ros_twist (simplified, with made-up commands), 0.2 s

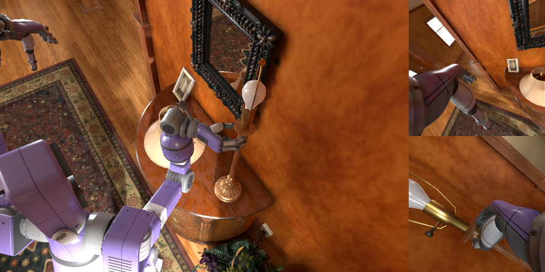R 373 -448 522, 47 -88 1, -88 -47 0, 26, tips 7 24 124, 22 65 125, 6 66 125, -10 43 56. L 448 192 635, 0 0 -100, -100 0 0, 96, tips 15 12 123, 21 -106 124, 4 -106 125, -13 -107 122. Camera -82 -401 1246, 50 8 -87, 20 -98 3

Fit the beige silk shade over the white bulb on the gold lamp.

right_twist: {linear: {x: 0.001, y: 0.000, z: -0.013}, angular: {x: 0.00, y: 0.00, z: 0.00}}
right_gripper: {position: 0.011}
right_thumb: {thumb_x: 0.000, thumb_y: 0.000, thumb_z: 0.000}
right_index: {index_x: 0.000, index_y: 0.000, index_z: 0.000}
right_middle: {middle_x: 0.000, middle_y: 0.000, middle_z: 0.000}
right_ring: {ring_x: 0.000, ring_y: 0.000, ring_z: 0.000}
left_twist: {linear: {x: 0.000, y: 0.000, z: 0.000}, angular: {x: 0.00, y: 0.00, z: 0.00}}
left_gripper: {position: 0.096}
left_thumb: {thumb_x: 0.000, thumb_y: 0.000, thumb_z: 0.000}
left_index: {index_x: 0.000, index_y: 0.000, index_z: 0.000}
left_middle: {middle_x: 0.000, middle_y: 0.000, middle_z: 0.000}
left_ring: {ring_x: 0.000, ring_y: 0.000, ring_z: 0.000}
